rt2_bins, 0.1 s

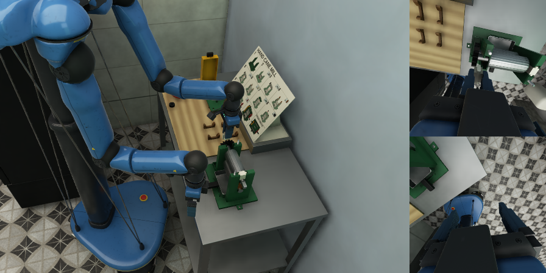R 422 -266 222, 0 0 -100, 0 -100 0, 94. L 517 58 254, 0 0 -100, 39 -92 0, 18. Base. Camera 477 -899 1253, -4 68 -73, 99 12 6

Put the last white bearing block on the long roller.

0 128 128 128 128 128 128 0 131 126 122 128 128 127 254 128 128 128
